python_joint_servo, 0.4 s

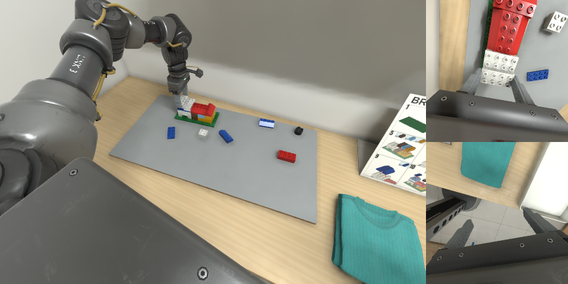R joints 159 65 -135 143 -83 31 121, 313 -409 284, 0 0 -100, 61 -79 0, 110. L joints 101 41 -128 60 -67 22 -145, 601 503 92, 0 0 -100, -97 -26 0, 62. Torso joints 741. Base. Head 32 51. Camera 115 40 611, 53 33 -78, 53 -85 0
right.servo_j([2.782, 1.135, -2.356, 2.493, -1.453, 0.546, 2.113])
right.gripper.move(0.110)
left.servo_j([1.762, 0.723, -2.227, 1.047, -1.170, 0.382, -2.528])
left.gripper.move(0.062)
torso.move(0.741)
base.move(0.000, 0.000, 0.000)
head.move(0.558, 0.891)

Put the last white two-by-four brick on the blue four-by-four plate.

right.servo_j([2.772, 1.125, -2.355, 2.487, -1.445, 0.543, 2.116])
left.servo_j([1.711, 0.709, -2.227, 1.010, -1.131, 0.384, -2.532])
left.gripper.move(0.052)
